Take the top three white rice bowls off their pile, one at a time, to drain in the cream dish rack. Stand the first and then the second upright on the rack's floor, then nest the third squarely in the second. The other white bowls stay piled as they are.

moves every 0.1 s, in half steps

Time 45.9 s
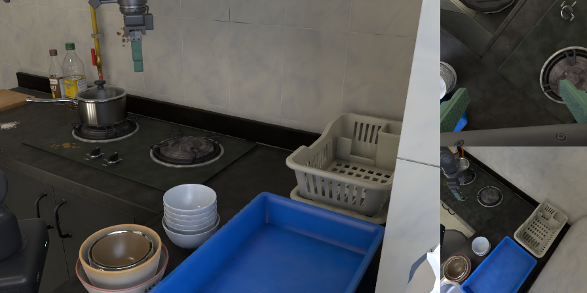C524 R445563531500600500479500598110e367506481

R499500497500500500484
R504508480497494501500
R514520450495484504467
R523530430491476509500
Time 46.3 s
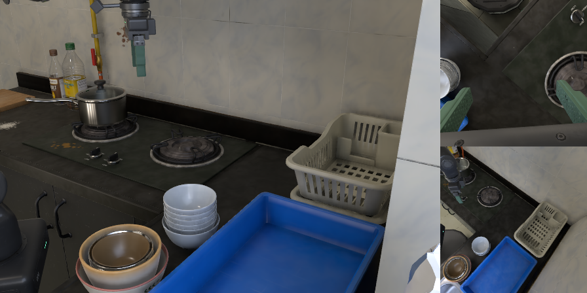C524 R447566524498600497472502596091e368506481

R525534422486470508460
R523534426484468507480
R521532429485468506482
R521532434485468506500
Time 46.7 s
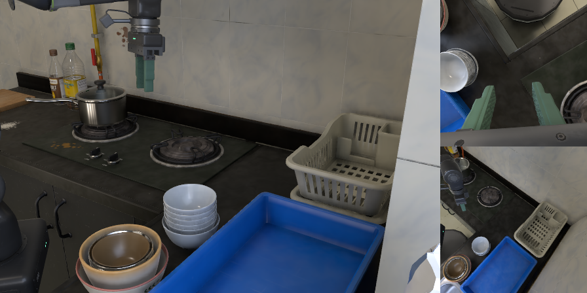C524 R452573509494599486450509586044e371506481

R520532435484466505484
R519534440485466503500
R519536444485468503500
R518540446484468500500
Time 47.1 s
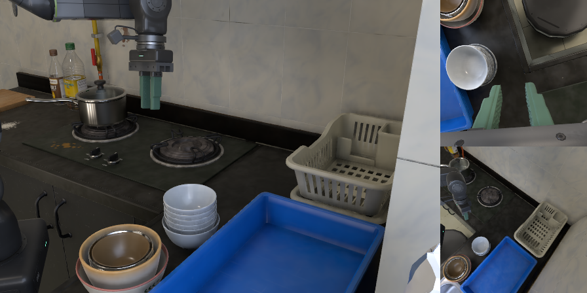C524 R457581496496596474430516570028e374506481

R517542448482468499500
R516544450482468499500
R517546452485466498500
R519552453485466498500
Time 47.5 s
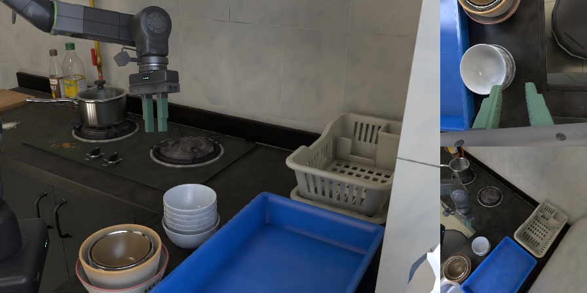C524 R461591486505593463415524548028e375507482

R518556455484468496500
R517562457484468496500
R516566459485470494500
R514564467489474494500
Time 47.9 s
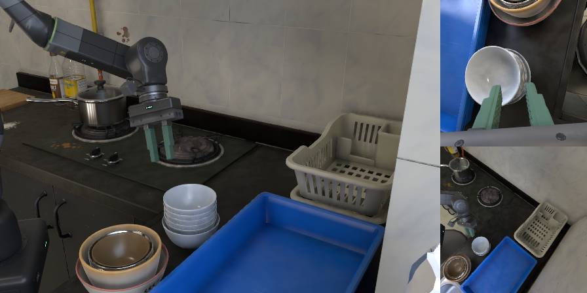C524 R465605477517588455408530524028e379507482

R512556475491480495500
R507538483495486497500
R502516492
hold
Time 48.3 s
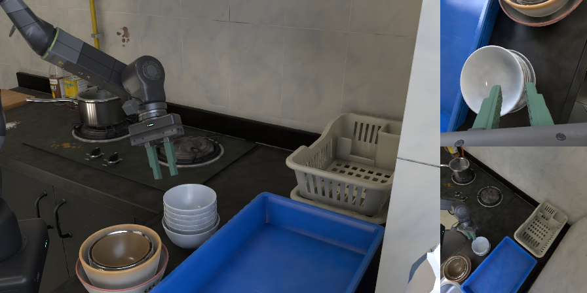C524 R466612474522586454406532515028e382508483

hold
R499502497
R498512483
R496522470
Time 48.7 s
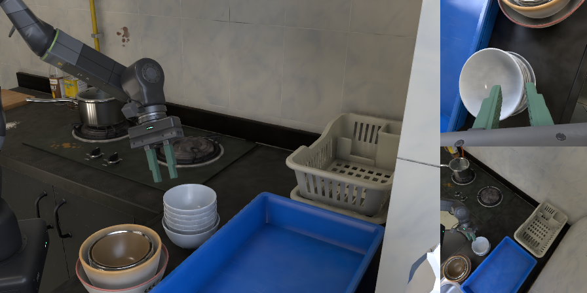C524 R466614471522586454407532515028e382508483

R496532475498502499500
R500538488
R499536497
R498526499
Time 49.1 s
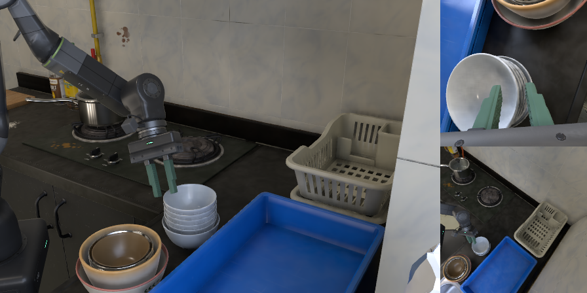C524 R466620469522586453407533516028e387509484

hold
R498502499
hold
R500500500501498498472
hold
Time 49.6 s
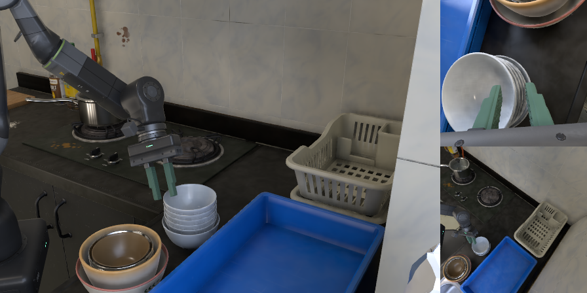C524 R466622469522586453407533516028e388510484

R498498499500500500500
hold
hold
hold
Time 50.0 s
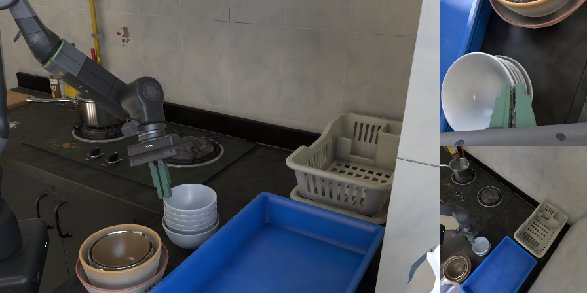C524 R466622469522586453407533516004e388510484

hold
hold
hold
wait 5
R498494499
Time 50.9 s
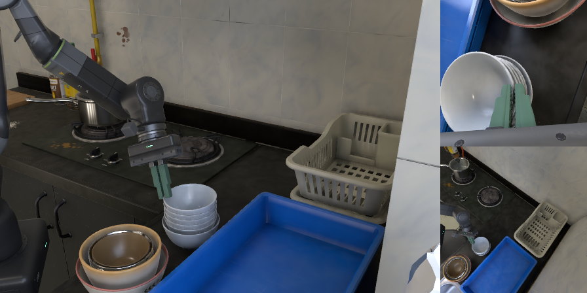C524 R466622469522586453407533516003e388510484

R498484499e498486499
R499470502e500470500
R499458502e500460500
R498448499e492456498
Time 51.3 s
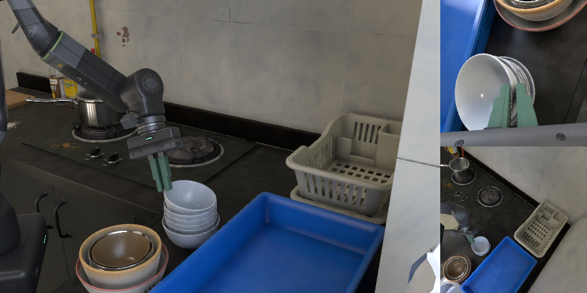C524 R466617469522586453407533516007e387504484

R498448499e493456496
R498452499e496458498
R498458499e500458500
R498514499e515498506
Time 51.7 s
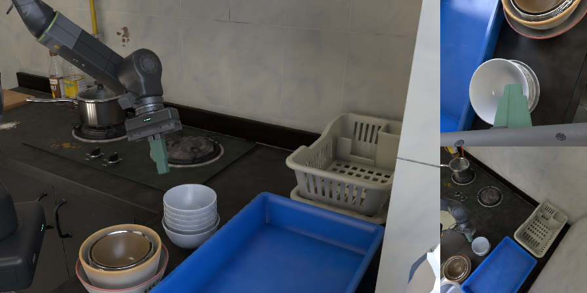C524 R466606469522586453407533515000e386495484

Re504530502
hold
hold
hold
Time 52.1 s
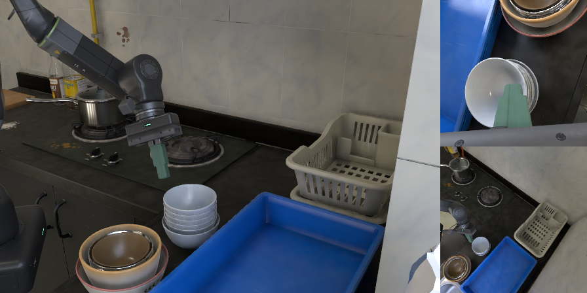C524 R466610469523586453407533515000e386499484

R500502500500500500524
hold
hold
hold
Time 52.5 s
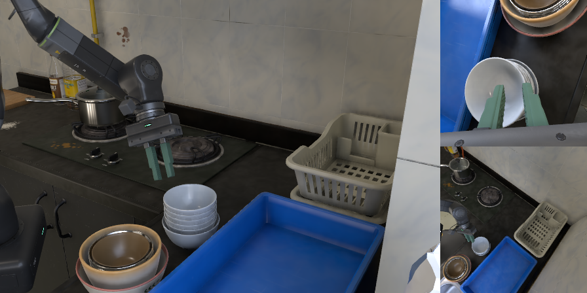C524 R466610469522586453407533515024e387499484

hold
hold
R498508499497500501500
R498526499492502502500
R500540500490504501500
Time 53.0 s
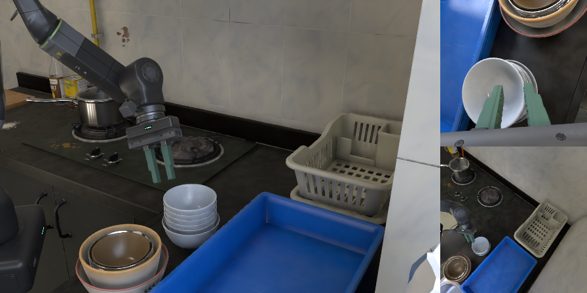C524 R466613469522584451407533515024e389500485

R500544500490504501500
R498538499493502501500
R498528499
R497518501500500500500
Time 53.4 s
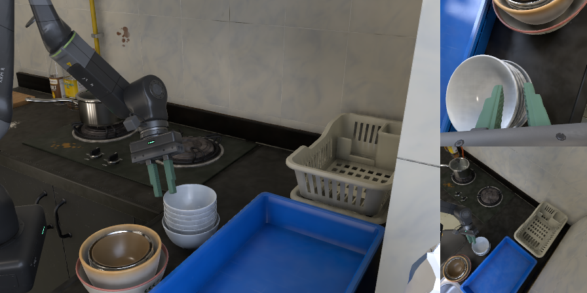C524 R466621469520582446407533515024e397503489

R497508501
hold
R498500499500500500476
hold
hold
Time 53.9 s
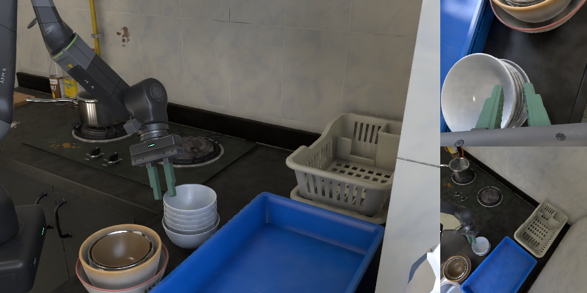C524 R466622469520582446407533515024e399503489

R500498500
hold
hold
R498498499
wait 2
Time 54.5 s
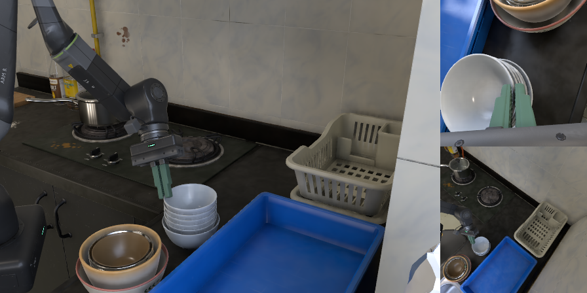C524 R466622469519582446407532515004e399503489

R500466500
R504434502
R522418510501494498500
R546420521500486500500
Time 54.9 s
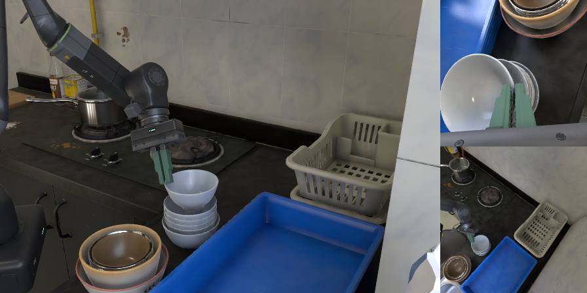C524 R468611470521582447406532514004e392501487

R569436531498476499500
R585456536499468497500
R590470536501464498500
R589472533500464500500
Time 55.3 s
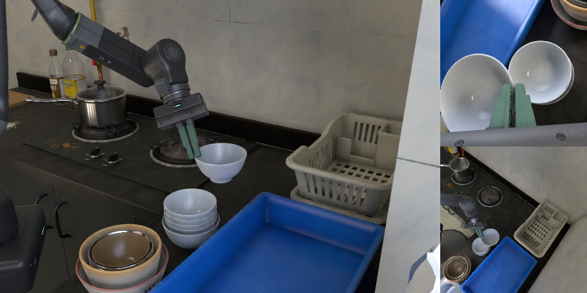C524 R485601477531582453406532493004e394501488

R586474531499462497500
R584476530499462497500
R580478528499462497500
R581480527501462498500
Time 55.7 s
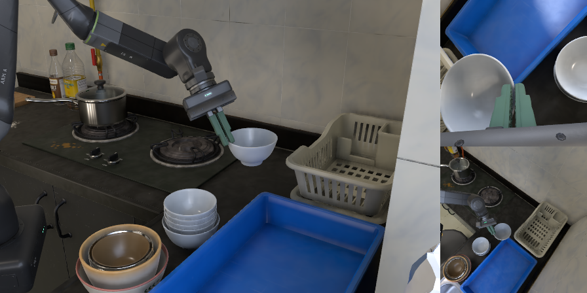C524 R504596484543582463411532467004e400504489

R581482527501462498500
R583484528501462498500
R584486530501462498500
R584490530501462498500
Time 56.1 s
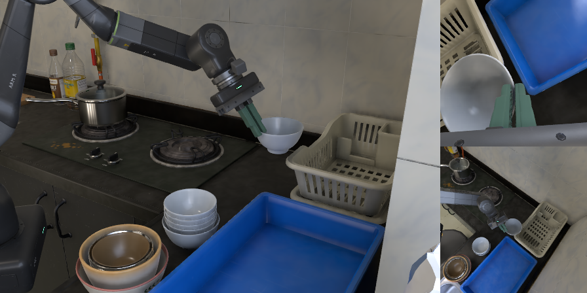C524 R522593490552582477424532444004e409508490

R587492532501462498500
R589494533501462498500
R593496535501462498500
R596498537501462498500
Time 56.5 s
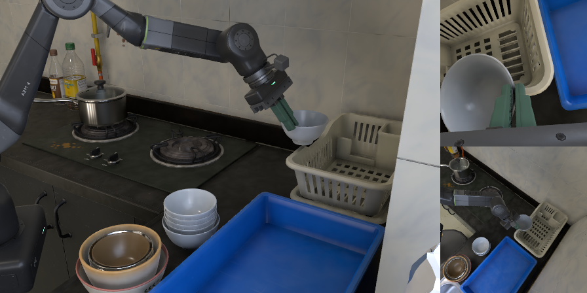C524 R542592498556582492443532425004e421517492

R599502541501464498500
R599504543501466498500
R595506543502468496500
R589506542502472496500
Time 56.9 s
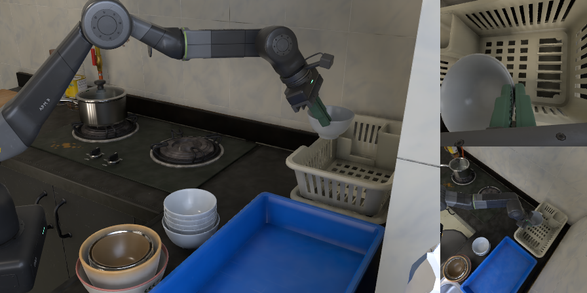C524 R563594507556582507464532412004e439533495

R575504537501478498500
R557504529501484498500
R530502516501492498500
R509498505
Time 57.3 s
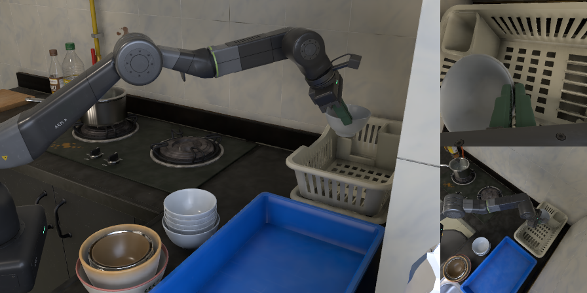C524 R576595513555582514475532409004e451551497

hold
hold
hold
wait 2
R496498500
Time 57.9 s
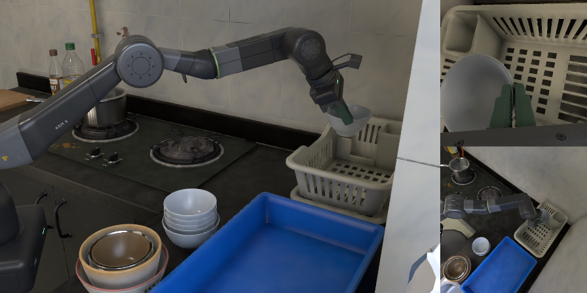C524 R576595514556582514475532409004e451552498

hold
R496496498
hold
hold
R505522507
